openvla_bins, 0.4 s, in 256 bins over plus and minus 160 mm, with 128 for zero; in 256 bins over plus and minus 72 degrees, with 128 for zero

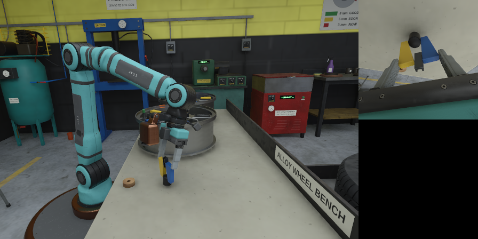R -41 141 726, -21 97 11, 57 22 -79, 79. Base. Camera 435, -3 -96 -28

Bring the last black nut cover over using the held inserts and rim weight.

128 128 128 128 128 128 163 128 128 128
